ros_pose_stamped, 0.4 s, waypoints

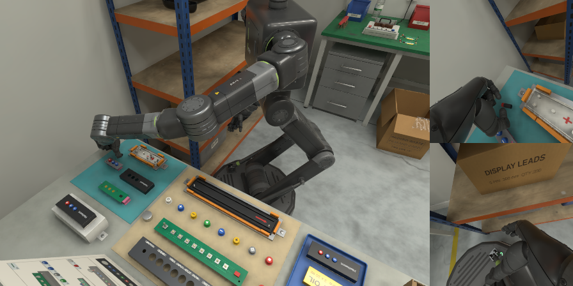R 72 -258 507, 36 66 -66, 42 -75 -51, 96, tips 15 -12 123, 21 106 124, 4 106 125, -13 107 122, -28 104 102. L 613 190 821, 0 1 -100, -42 91 1, 11, tips 17 -28 106, 18 -66 107, 6 -43 74, -10 -40 66, -21 -39 59. Base. Camera 315 911 1502, -7 -73 -68, -99 11 -1
right_pose: {position: {x: 0.0716, y: -0.2578, z: 0.5075}, orientation: {x: -0.900, y: -0.145, z: -0.252, w: 0.325}}
right_gripper: {position: 0.0960}
right_thumb: {thumb_x: 0.0150, thumb_y: -0.0121, thumb_z: 0.1231}
right_index: {index_x: 0.0211, index_y: 0.1057, index_z: 0.1242}
right_middle: {middle_x: 0.0040, middle_y: 0.1063, middle_z: 0.1253}
right_ring: {ring_x: -0.0125, ring_y: 0.1067, ring_z: 0.1216}
right_little: {little_x: -0.0281, little_y: 0.1044, little_z: 0.1022}
left_pose: {position: {x: 0.6128, y: 0.1904, z: 0.8212}, orientation: {x: -0.215, y: 0.977, z: 0.004, w: 0.003}}
left_gripper: {position: 0.0111}
left_thumb: {thumb_x: 0.0173, thumb_y: -0.0285, thumb_z: 0.1063}
left_index: {index_x: 0.0177, index_y: -0.0657, index_z: 0.1075}
left_middle: {middle_x: 0.0063, middle_y: -0.0435, middle_z: 0.0743}
left_ring: {ring_x: -0.0099, ring_y: -0.0402, ring_z: 0.0661}
left_little: {little_x: -0.0215, little_y: -0.0395, little_z: 0.0592}
base: {forward: 0.0000, left: 0.0000, turn_left: 0.000}

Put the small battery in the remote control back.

right_pose: {position: {x: 0.0718, y: -0.2583, z: 0.5072}, orientation: {x: -0.900, y: -0.145, z: -0.252, w: 0.325}}
right_thumb: {thumb_x: 0.0149, thumb_y: -0.0120, thumb_z: 0.1231}
left_pose: {position: {x: 0.6128, y: 0.1904, z: 0.7952}, orientation: {x: -0.217, y: 0.976, z: 0.003, w: 0.004}}
left_thumb: {thumb_x: 0.0172, thumb_y: -0.0283, thumb_z: 0.1063}
left_index: {index_x: 0.0176, index_y: -0.0649, index_z: 0.1075}
left_middle: {middle_x: 0.0063, middle_y: -0.0435, middle_z: 0.0739}
left_ring: {ring_x: -0.0101, ring_y: -0.0403, ring_z: 0.0664}
left_little: {little_x: -0.0215, little_y: -0.0387, little_z: 0.0594}
base: {forward: -0.0001, left: -0.0001, turn_left: 0.000}
